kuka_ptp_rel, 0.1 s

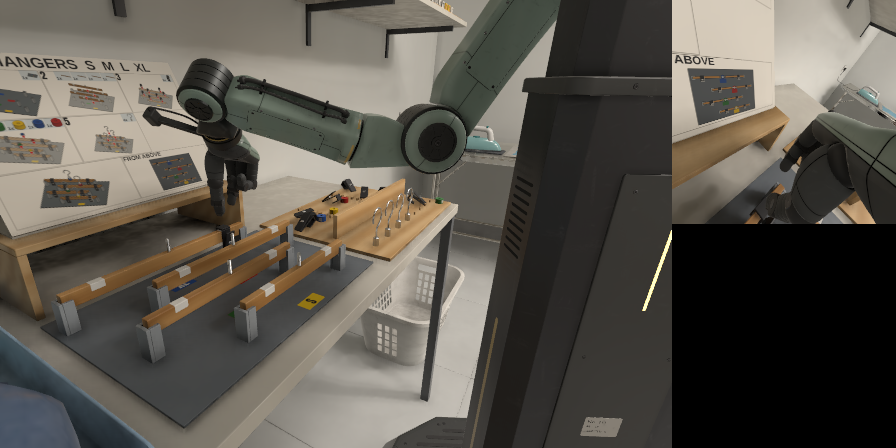R joints -96 25 82 -43 -105 94, 168 579 117, 8 15 -99, 99 -13 6, 19, tips 20 29 148, 20 83 150, 8 52 89, -13 48 80. Torso joints 683. Base. Camera -544 335 346, 93 3 -36, 3 -100 2

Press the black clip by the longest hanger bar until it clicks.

PTP_REL {A1 1.01, A2 0.89, A3 -0.86, A4 1.39, A5 -0.11, A6 -3.95}
GRIP(19.2)
